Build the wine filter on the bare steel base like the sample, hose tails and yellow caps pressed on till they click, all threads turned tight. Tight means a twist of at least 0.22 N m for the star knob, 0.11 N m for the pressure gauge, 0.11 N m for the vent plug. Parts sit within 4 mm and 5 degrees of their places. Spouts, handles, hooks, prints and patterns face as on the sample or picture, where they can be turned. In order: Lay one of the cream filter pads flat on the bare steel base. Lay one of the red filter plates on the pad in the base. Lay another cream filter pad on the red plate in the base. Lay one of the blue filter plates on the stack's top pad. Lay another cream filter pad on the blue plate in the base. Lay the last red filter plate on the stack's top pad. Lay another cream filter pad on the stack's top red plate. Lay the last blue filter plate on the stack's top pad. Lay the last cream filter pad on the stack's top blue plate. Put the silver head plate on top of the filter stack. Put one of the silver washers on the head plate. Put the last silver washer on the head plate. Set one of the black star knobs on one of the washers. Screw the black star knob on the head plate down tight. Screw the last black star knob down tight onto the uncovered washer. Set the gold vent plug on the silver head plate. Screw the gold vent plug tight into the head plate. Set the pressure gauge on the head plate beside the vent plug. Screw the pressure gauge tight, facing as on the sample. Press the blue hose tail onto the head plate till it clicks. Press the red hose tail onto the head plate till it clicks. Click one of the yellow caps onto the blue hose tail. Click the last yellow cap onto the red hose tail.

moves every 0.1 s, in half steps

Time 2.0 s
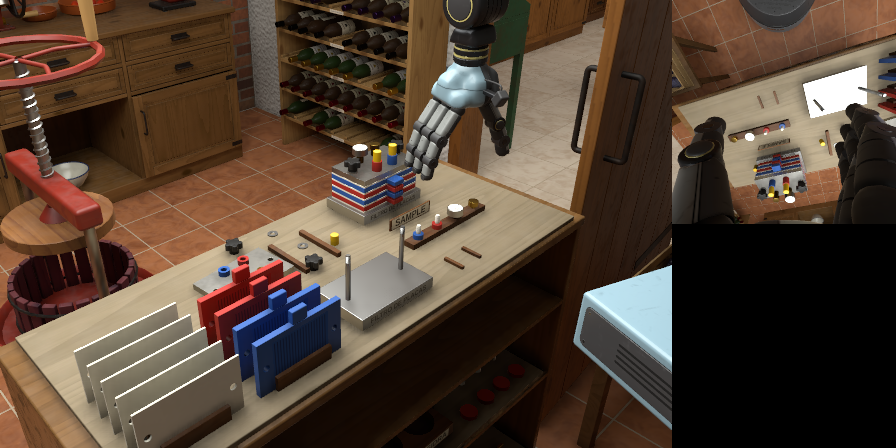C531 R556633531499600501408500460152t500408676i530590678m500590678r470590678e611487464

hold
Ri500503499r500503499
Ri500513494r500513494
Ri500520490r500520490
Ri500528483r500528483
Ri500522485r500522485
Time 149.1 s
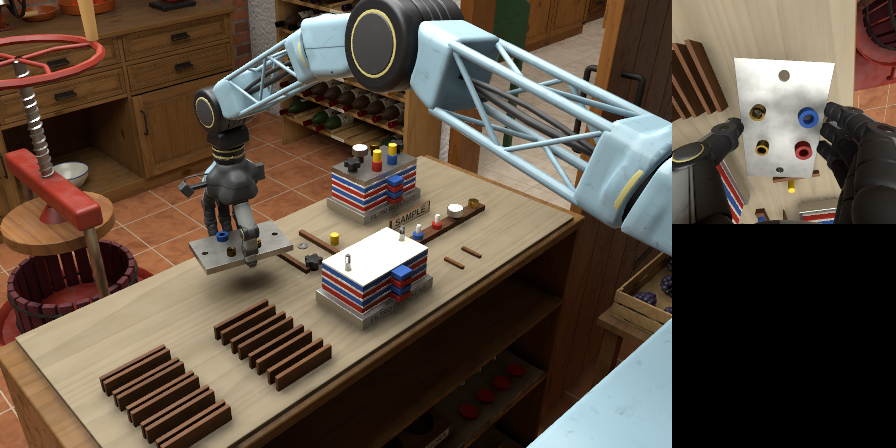C531 R447674528499600501456499590103t500433676i530559678m500559678r470559678e519558450

R510458501500536500500
R510460499500536500500
R510462497500536500500
R512466497500536500500t500541496i500478499m500477499
R516468497498536500500
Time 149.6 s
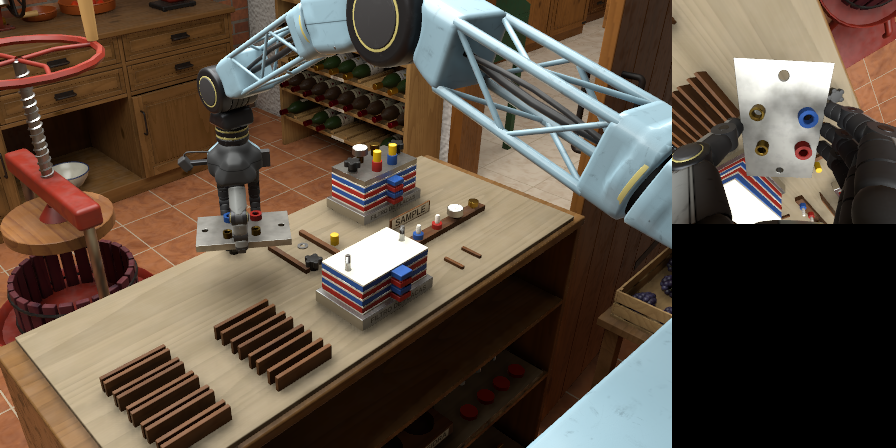C531 R450665527499600501490499599103t500433676i530559678m500559678r470559678e520548447

R520470495498536498500
R522472495500536498500
R524476496500536500500
R528478494500538500500
R532480496500538500500
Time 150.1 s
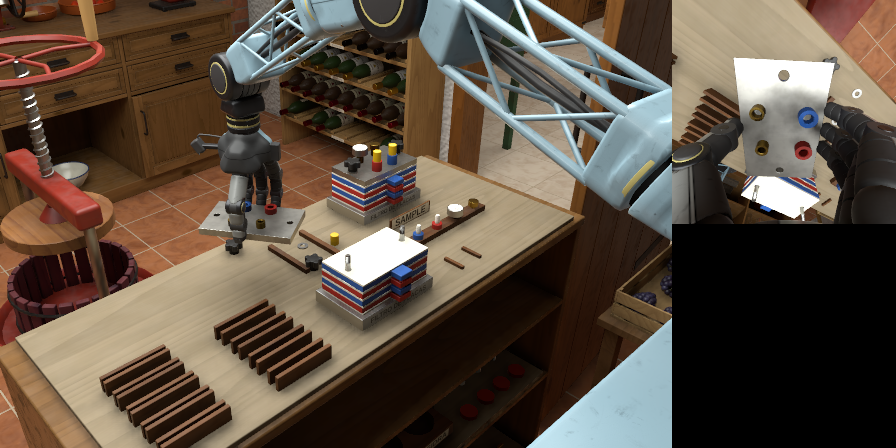C531 R455660526499600500522500598103t500433676i530559678m500559678r470559678e521540444

R532480494500536500500
R535484492500536498500e512468495
R537486492500536498500e512468493
R541490493500536500500
R541490491500536500500
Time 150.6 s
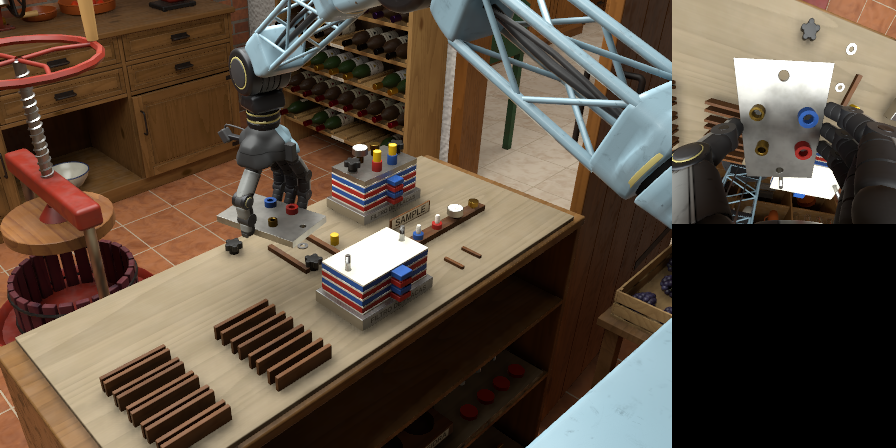C531 R466657524499600501558500582103t500433676i530559678m500559678r470559678e524531442

R543490491498536500500
R541490493498536500500
R542490495500538498500
R541490491500538498500
R541488491500536500500
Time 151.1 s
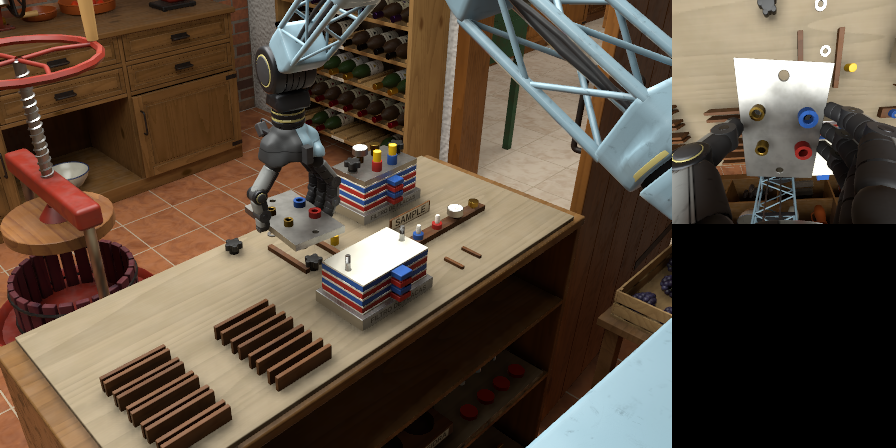C531 R477656522500600501583500556103t500433676i530559678m500559678r470559678e526523439

R541490491500536500500
R541490493500536500500
R539490490500536500500
R541490493500536498500
R541490493500536498500
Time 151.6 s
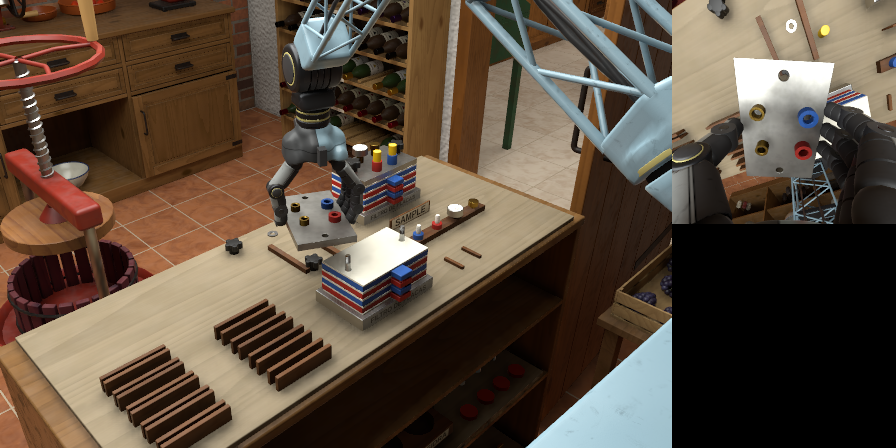C531 R488655520499600501597500524103t500433676i530559678m500559678r470559678e528517435

R541492493500536500500
R543490493500538500500
R541488493498538500500
R541490491498536500500
R541494491500536498500
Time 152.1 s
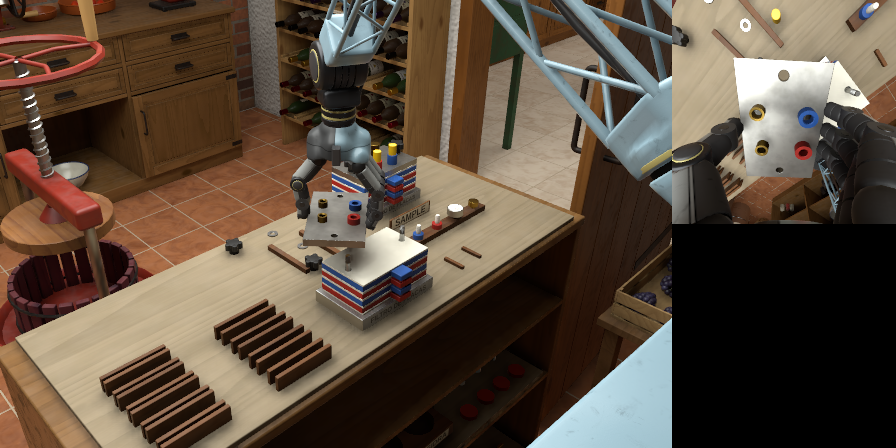C531 R499654518499600500599501488103t500433676i530559678m500559678r470559678e529513433

R541492493500536498500
R537492492500536500500
R539494492500536500500
R537496492500536500500
R534498494500538500500
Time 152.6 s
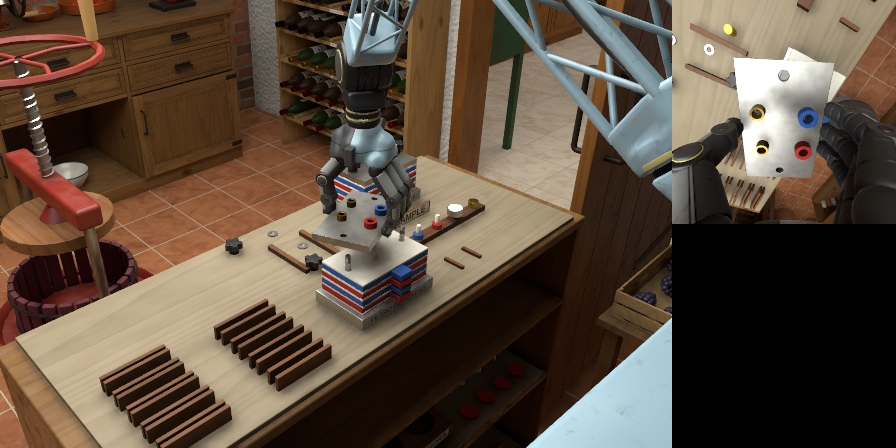C531 R509654516500600501591501458103t500433676i530559678m500559678r470559678e529510430

R530500494500536500500
R528504494500534500500
R520508495500532500500
R512508497500524498500
R506508498498516498500
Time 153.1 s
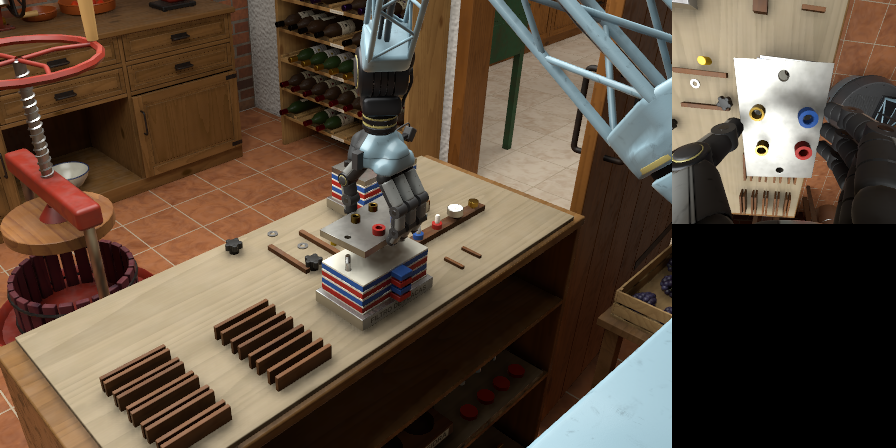C531 R516656515500600501571501430103t500433676i530559678m500559678r470559678e527510429

R504502498500508500500
hold
hold
hold
hold
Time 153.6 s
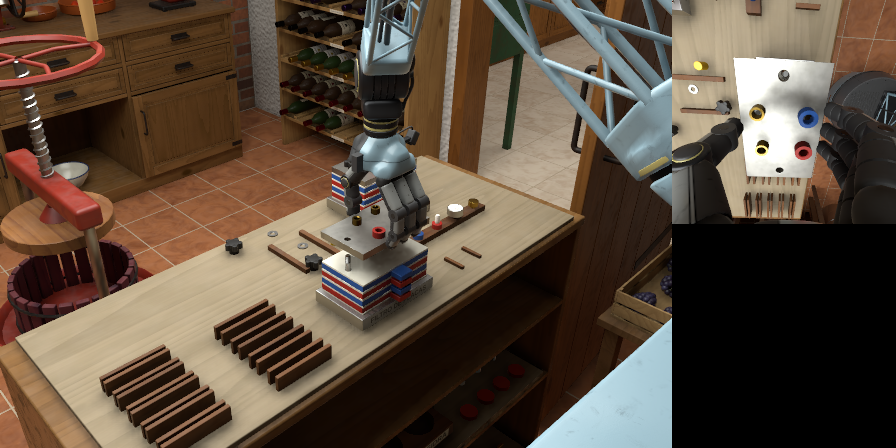C531 R516657514500600501568501427103t500433676i530559678m500559678r470559678e527511429

R500494500
hold
hold
R500504498500502502500
R502514498
R504518498m500477498r500478498
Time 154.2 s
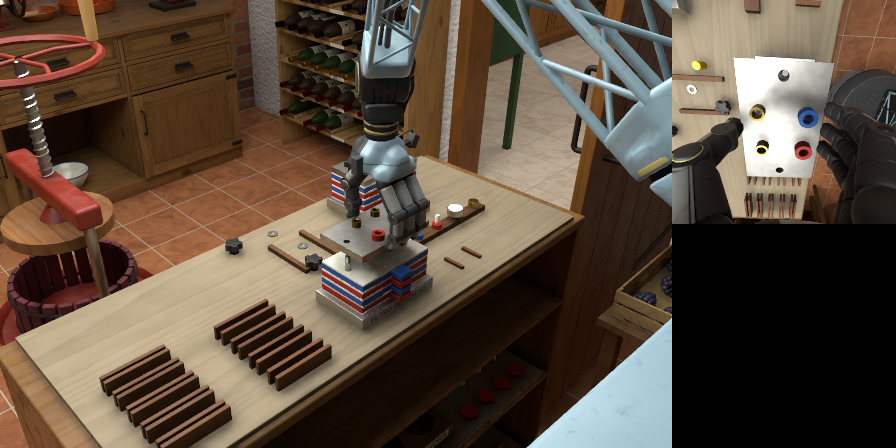C531 R516659514499600501568501426103t500433676i530559678m500559678r470559678e527512430

R502514500498500500500
R500510498
R500508498
R500508498
R500506500
